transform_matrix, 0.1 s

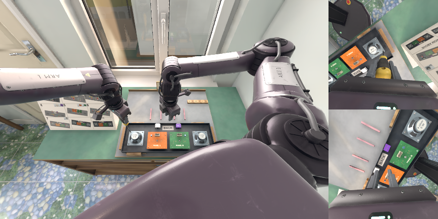R 403 -231 176, 0 1 -100, -100 0 0, 25. L 491 -19 195, 0 1 -100, 92 39 0, 32. Base. Head -30 55. Camera 118 -38 732, 49 -29 -82, -50 -87 0
right matrix: 0.000 -1.000 0.004 0.403 -1.000 0.000 0.007 -0.231 -0.007 -0.004 -1.000 0.176; gripper: 0.025
left matrix: -0.388 0.922 -0.002 0.491 0.922 0.388 0.005 -0.019 0.006 0.000 -1.000 0.195; gripper: 0.032
base: 0.000 0.000 0.000
head: -0.524 0.960

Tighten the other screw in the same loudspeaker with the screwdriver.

left matrix: 0.073 0.997 -0.001 0.492 0.997 -0.073 0.007 -0.019 0.007 -0.001 -1.000 0.192; gripper: 0.000
